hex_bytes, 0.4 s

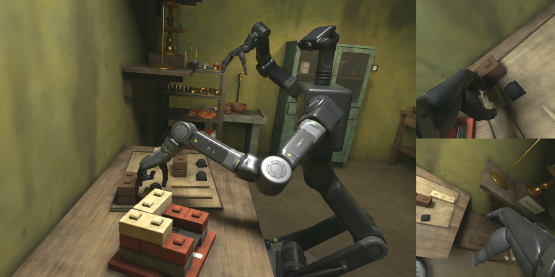R 139 84 1379, 0 100 0, -97 0 23, 96, tips 15 -12 123, 21 106 124, 4 106 125, -13 107 122, -28 104 102. L -159 447 829, 1 100 0, 100 -1 5, 43, tips 15 -7 125, 15 -86 126, 6 -44 74, -10 -41 65, -22 -39 59. Base. Camera 1324, 2 31 95, 100 -8 0

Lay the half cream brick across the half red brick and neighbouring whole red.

8008008008008008000008008008008008008008008008008008008008008008007FE7F49758008008008F8800800800800800800800800800800800800800800800800800800
